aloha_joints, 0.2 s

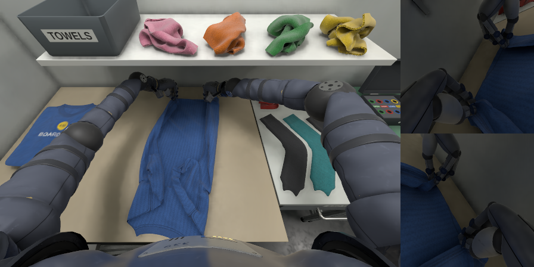R joints 83 16 -115 57 81 -13 22, 729 -35 51, 21 14 -97, 79 56 25, 0, tips 14 42 124, 21 47 125, 2 49 126, -12 47 122, -28 49 109. L joints 60 19 -52 43 85 -43 -44, 749 133 51, 18 -17 -97, -69 68 -24, 0, tips 15 -37 125, 22 -52 126, 5 -52 125, -13 -48 122, -28 -49 109. Torso joints 695. Base. Head 0 54. Camera 123 0 596, 58 0 -81, 0 -100 0
[1.053, 0.329, -0.916, 0.745, 1.480, -0.757, -0.769, 0.00, 0.015, -0.037, 0.125, 0.022, -0.052, 0.126, 0.005, -0.052, 0.125, -0.013, -0.048, 0.122, -0.028, -0.049, 0.109, 1.452, 0.279, -2.014, 0.997, 1.409, -0.224, 0.377, 0.00, 0.014, 0.042, 0.124, 0.021, 0.047, 0.125, 0.002, 0.049, 0.126, -0.012, 0.047, 0.122, -0.028, 0.049, 0.109, 0.695, 0.000, 0.000, 0.000, -0.002, 0.950]

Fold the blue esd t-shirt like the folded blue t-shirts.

[1.039, 0.295, -0.902, 0.698, 1.498, -0.740, -0.836, 0.00, 0.020, -0.077, 0.105, 0.019, -0.030, 0.115, 0.005, -0.042, 0.120, -0.013, -0.047, 0.122, -0.028, -0.050, 0.109, 1.416, 0.243, -2.006, 0.940, 1.437, -0.211, 0.336, 0.00, 0.019, 0.073, 0.106, 0.018, 0.028, 0.115, 0.005, 0.039, 0.120, -0.012, 0.048, 0.121, -0.028, 0.049, 0.109, 0.695, 0.000, 0.000, 0.000, -0.001, 0.950]
